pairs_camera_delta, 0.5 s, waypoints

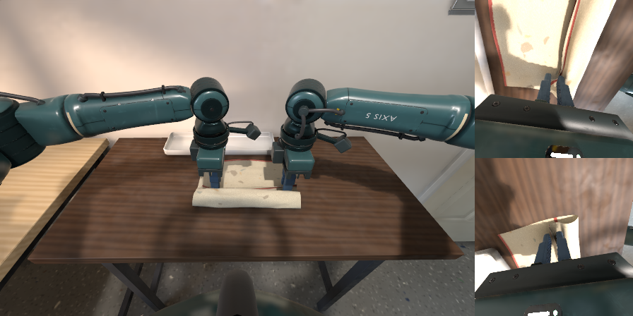R 118 61 475, 0 76 65, -1 65 -76, 12. L -52 56 480, -1 75 66, -3 66 -75, 13. Base. Head 0 41. Camera 391, 0 -75 -66

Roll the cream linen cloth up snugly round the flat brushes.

R: position x=+0 y=-10 z=+12 rotation rx=-0.1 ry=+0.0 rz=+0.0 grip=+13 | L: position x=+0 y=-8 z=+11 rotation rx=+0.2 ry=+0.1 rz=+0.0 grip=+13 | base forward=+0 left=+0 turn_left=+0.0 | head pan=+0.1 tilt=+0.0
